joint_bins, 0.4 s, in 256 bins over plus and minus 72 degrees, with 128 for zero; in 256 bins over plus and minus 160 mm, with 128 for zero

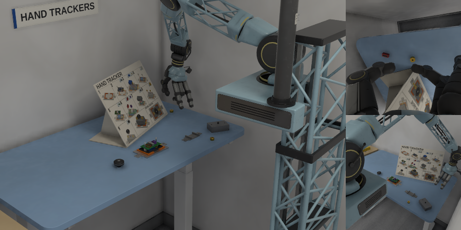R joints -4 67 -41 89 72 45 121, 786 -258 919, 18 7 -98, -96 22 -16, 37, tips 0 -31 158, 30 124 157, 0 29 160, -30 122 159. Torso joints 694. Base. Camera -758 1565 1791, 60 -71 -38, -77 -64 0

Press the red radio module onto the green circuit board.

131 146 118 89 108 155 163 62 128 128 128 128 128 128 128 128 128 128 128 128 128 128 128 128
